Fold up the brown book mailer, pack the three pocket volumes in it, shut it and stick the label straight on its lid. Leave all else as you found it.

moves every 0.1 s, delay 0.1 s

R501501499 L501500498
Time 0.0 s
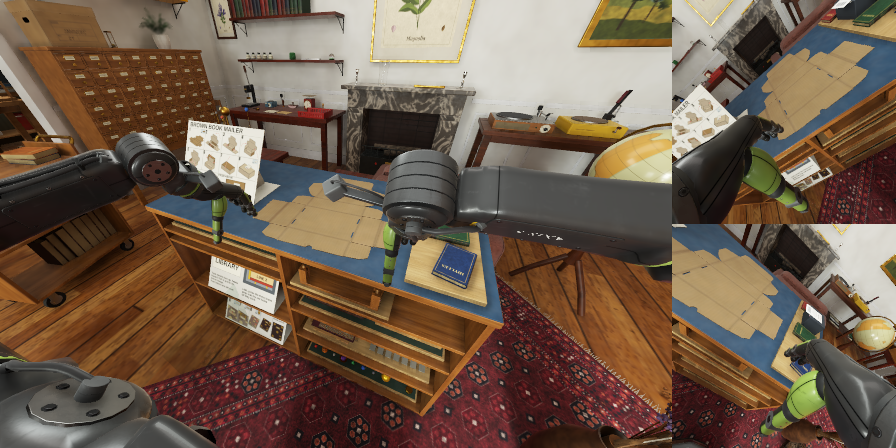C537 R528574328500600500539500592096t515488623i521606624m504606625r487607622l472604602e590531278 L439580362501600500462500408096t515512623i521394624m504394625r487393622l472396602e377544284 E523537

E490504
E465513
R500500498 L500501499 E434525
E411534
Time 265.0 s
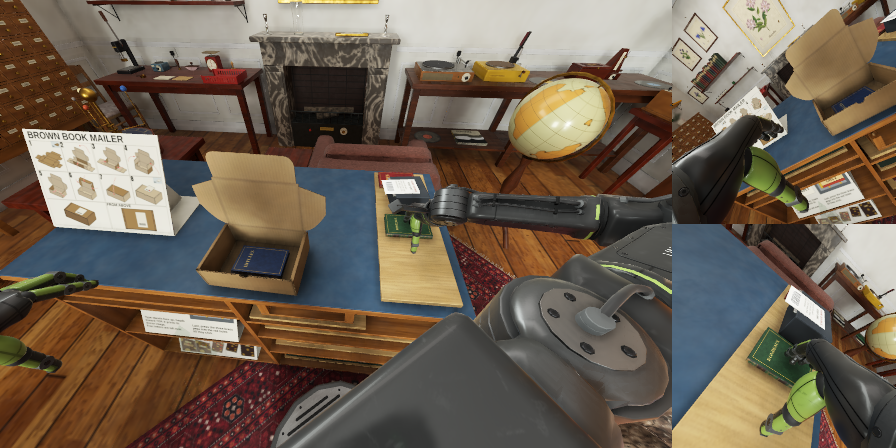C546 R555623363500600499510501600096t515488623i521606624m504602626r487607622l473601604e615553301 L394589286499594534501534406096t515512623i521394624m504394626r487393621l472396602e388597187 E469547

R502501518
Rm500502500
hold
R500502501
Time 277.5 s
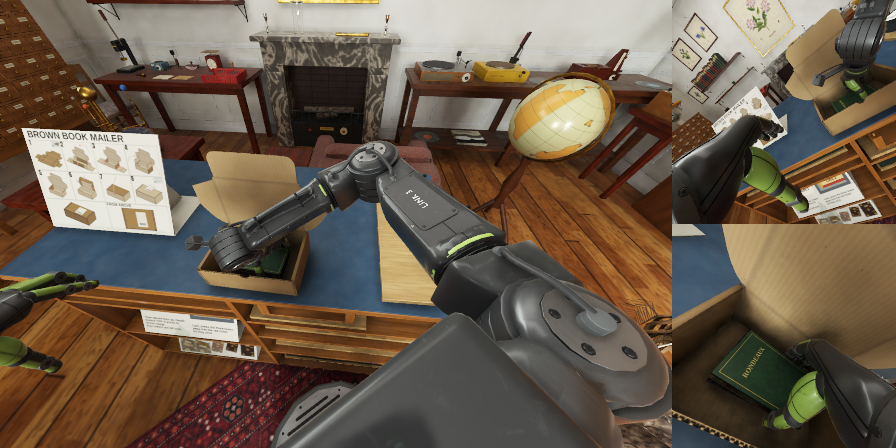C546 R453628343500600502514498599090t513495624i521601625m504600625r487600622l472595607e518559342 L395589286499594534501534406096t515512623i521394624m504394626r487393621l472396602e389597187 E469547

Ri500502499m500503500r500503500l500507497
Rt501498500i500499500
Rm500499500
hold
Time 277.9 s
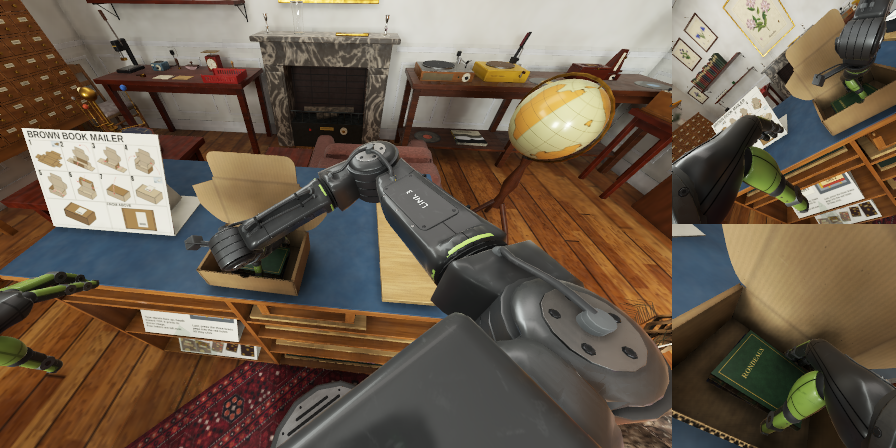C546 R453628343500600502514498599096t514490624i521601626m504604625r487604622l472602604e518559342 L395589286499594534501534406096t515512623i521394624m504394626r487393621l472396602e388597187 E469547

Ri500504499
hold
R500501501i500504498
Ri500501499
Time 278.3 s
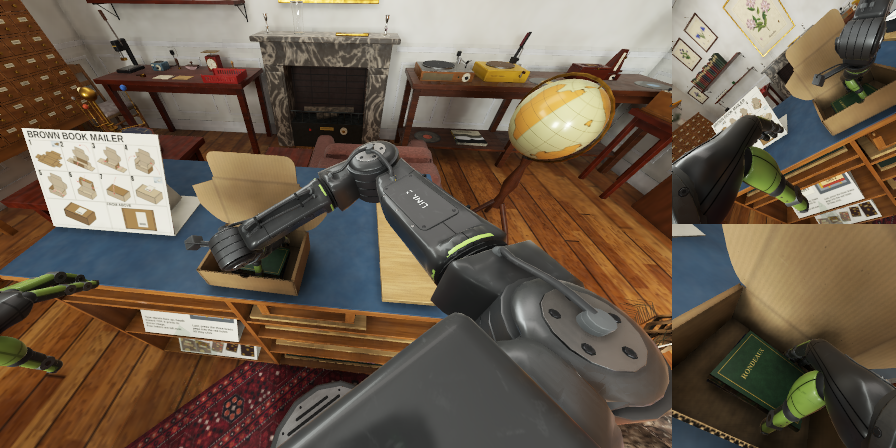C546 R453628342500600502514498599096t515490624i521603625m504603625r487604622l472602603e518559342 L395589286499594534501534406096t515512623i521394624m504394626r487393621l472396602e389597187 E469547

R500498502
R500485502
R501471502
R501463503
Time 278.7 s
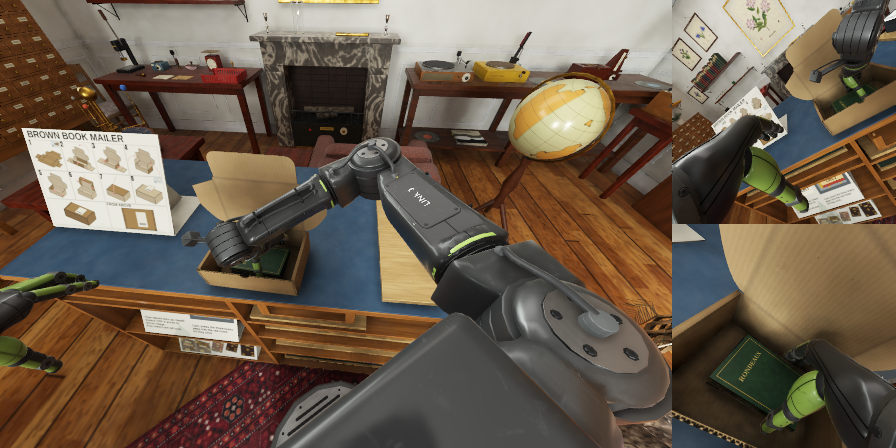C546 R453621343500600502514498599096t515490624i521599626m504603625r487604622l472602603e519555342 L395589286499594534501534406096t515512623i521394624m504394626r487393621l472396602e389597187 E469547

R502462502e501473500
R509463500498500500500
R519468497497500500500
R533480493494499500500
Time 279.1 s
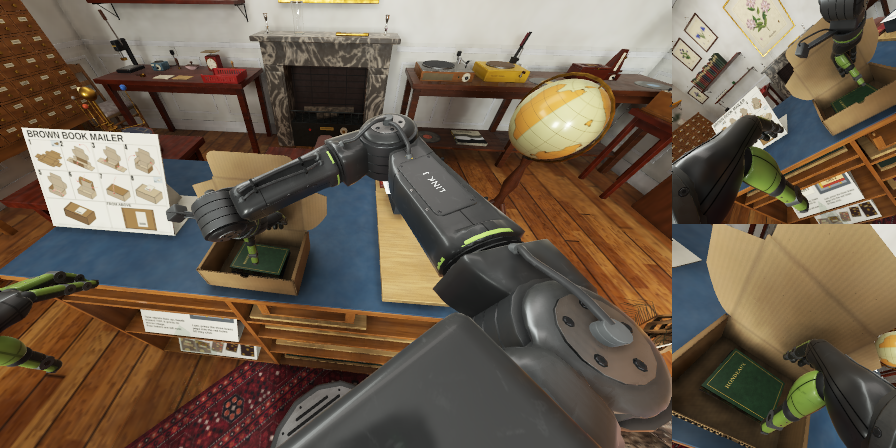C546 R457605342500600500514500599096t515490624i521599626m504603625r487604622l472602603e525546344 L395589286499594534501534406096t515512623i521394624m504394626r487393621l472396602e389597187 E469547

R545493490491498500500
R552500488490498501500
R552501488490498501500e550499502
R552502492491498500500e553496498
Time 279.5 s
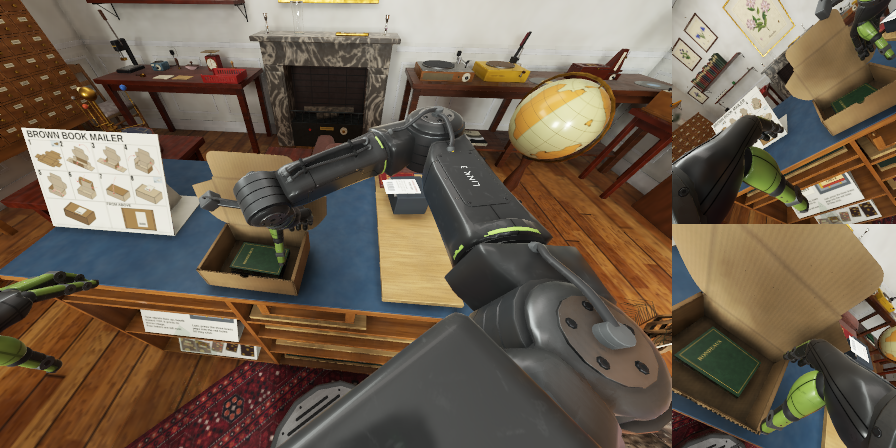C546 R477603336498599487511513599096t515490624i521599626m504603625r487604622l472602603e546546346 L395589286499594534501534406096t515512623i521394624m504394626r487393621l472396602e388597187 E469547

R552501497492498500500
R552500506495499500500
R551499515497499500500
R549499523
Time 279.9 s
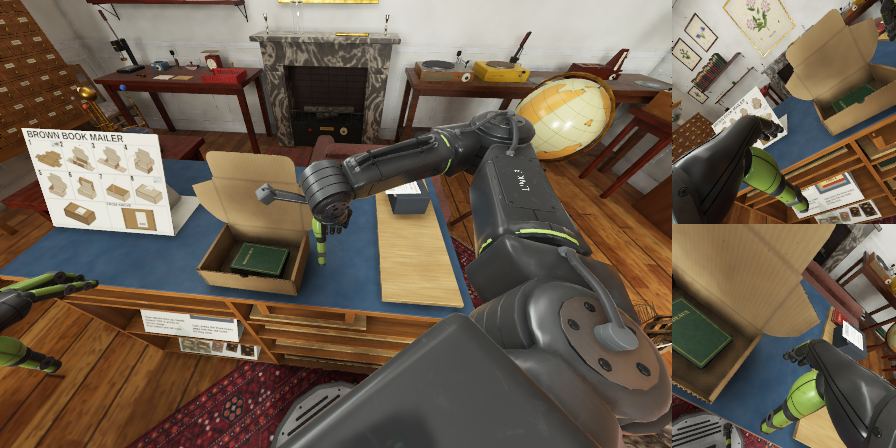C546 R499602337498598480509520598096t515490624i521599626m504603625r487604622l472602603e572547341 L395589286499594534501534406096t515512623i521394624m504394626r487393621l472396602e388597187 E469547

R547499527500500500500
R543498531502500499500
R540499535
R535500540502500499500
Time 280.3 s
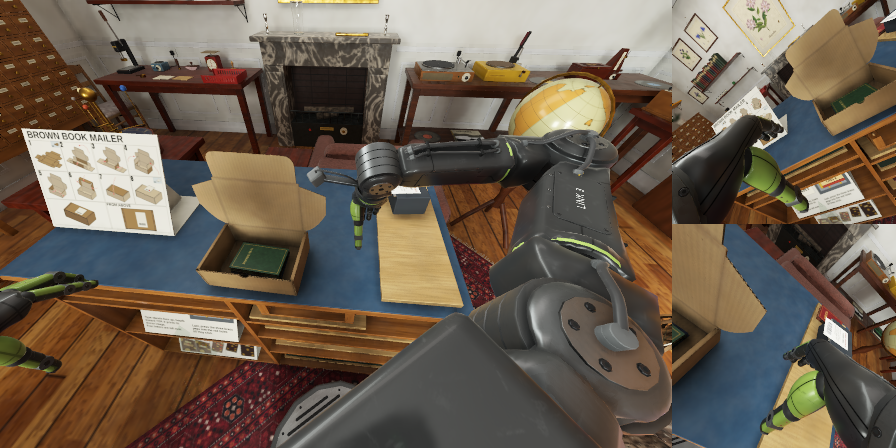C546 R518600349499598481509519598096t515490624i521599626m504603625r487604622l472602603e593549329 L394589286499594534501534406096t515512623i521394624m504394626r487393621l472396602e388597187 E469547

R530501545503500498500
R523502549504500498500e508498492
R518502551504500498500
R515502552504499497500
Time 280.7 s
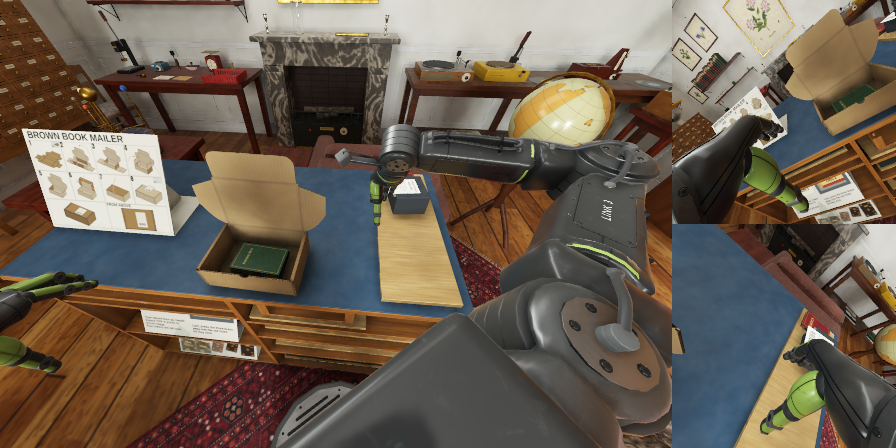C546 R529600369501599485509515599096t515490624i521599626m504603625r487604622l472602603e598550325 L394589286499594534501534406096t515512623i521394624m504394626r487393621l472396602e388597187 E469547

R514503552504499497500
R513503552504500497500
R514503552504500498500
R513503553504499498500
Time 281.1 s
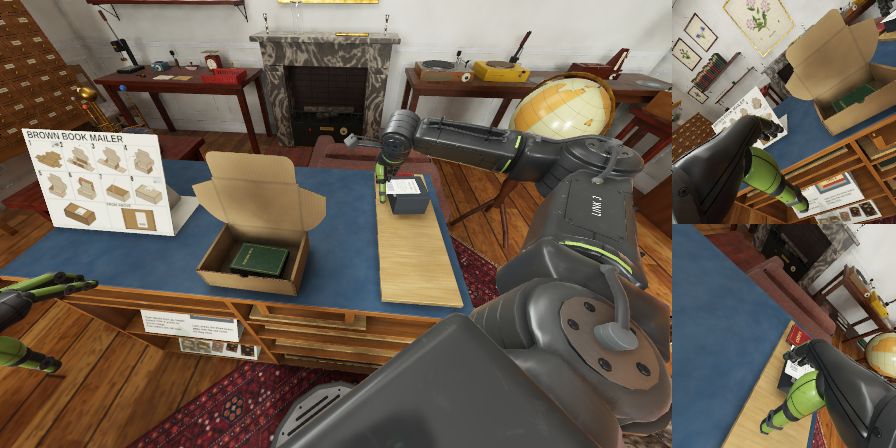C546 R535601390506599490508510599096t515490624i521599626m504603625r487604622l472602603e594550328 L394589286499594534501534406096t515512623i521394624m504394626r487393621l472396602e388597187 E469547

R513503553504499497500
R513503552504500497500e481495513
R513503552505500498500
R513502553505499498500
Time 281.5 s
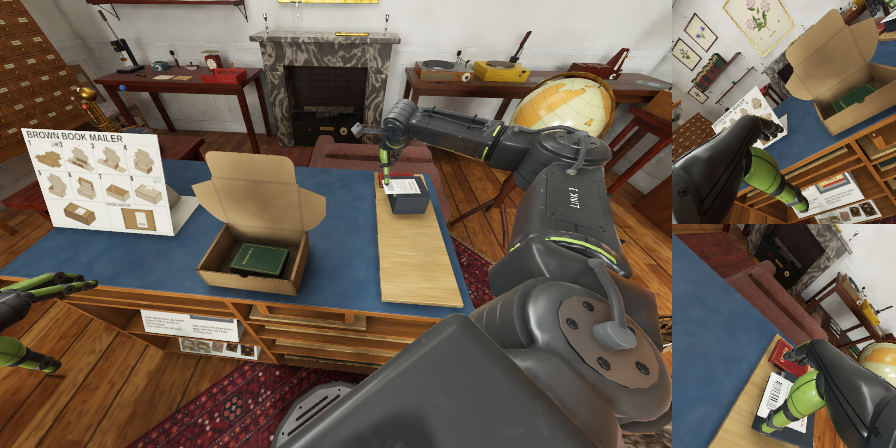C546 R542601412510599495508504600096t515490624i521599626m504603625r487604622l472602603e586549334 L394589286499594534501534406096t515512623i521394624m504394626r487393621l472396602e388597187 E469547

R513503553504499498500
R512503552504500498500
R511504549504500497500
R506503532
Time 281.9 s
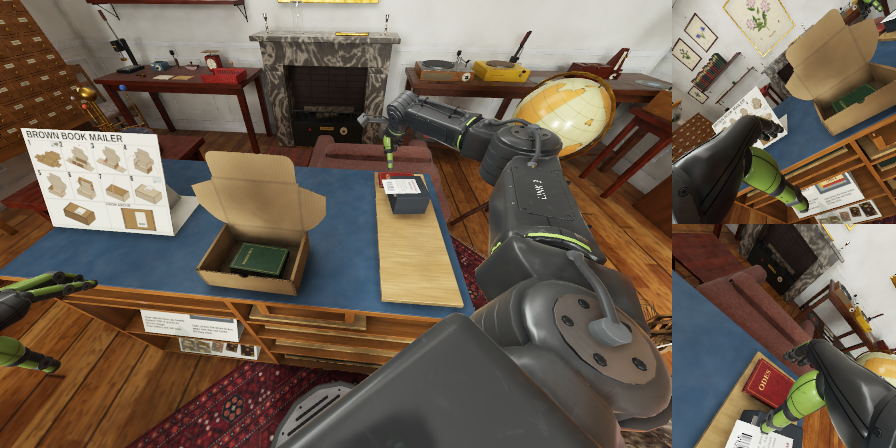C546 R549601433513599499507500600096t515490624i521599626m504603625r487604622l472602603e571551341 L394589285499594534501534406096t515512623i521394624m504394626r487393621l472396602e388597186 E469547

R501502513
R499502503
hold
R500503502501500500500
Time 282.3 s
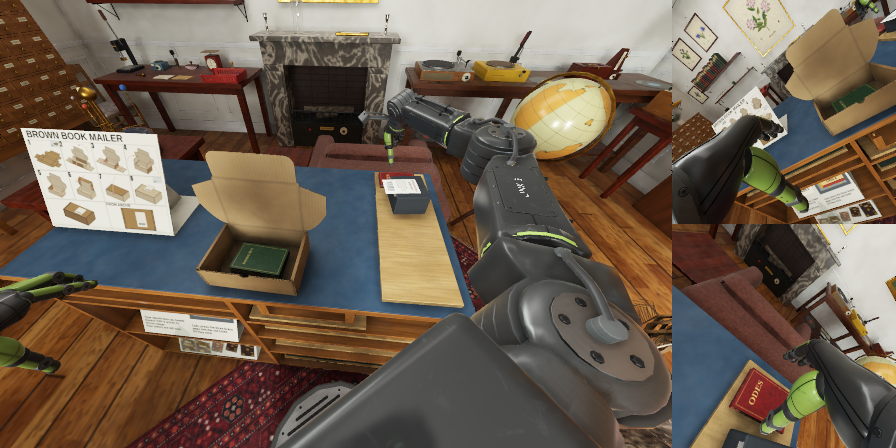C546 R549601436514599501507498600096t515490624i521599626m504603625r487604622l472602603e569551342 L395589285499594534501534406096t515512623i521394624m504394626r487393621l472396602e388597187 E469547

hold
R503507503500500503500t500499499i500505498m500501500r500502500l500501500
R512516504500500509500
R517524504500500512500
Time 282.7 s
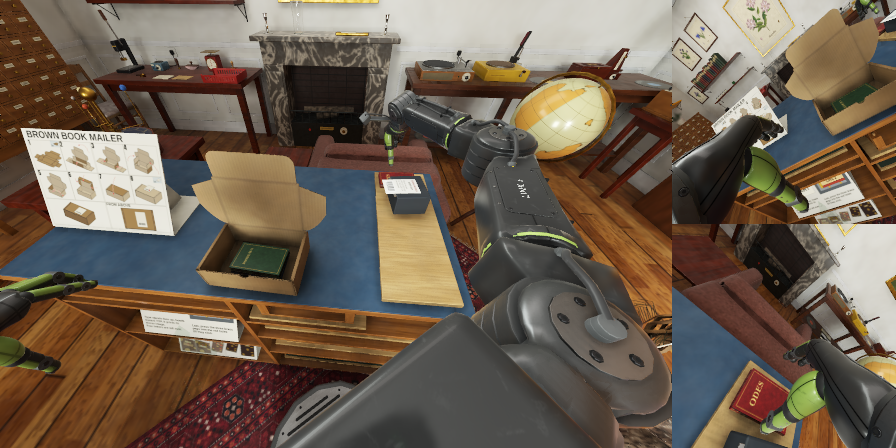C546 R551604437509600501507498600096t515490623i521600626m504604625r487605622l472603603e571553341 L395589285499594534501534406096t515512623i521394624m504394626r487393621l472396602e388597186 E469547

R514529504501500509500t500499500m500501500
R506531503
R501532502500500502500
R499532502e496506500
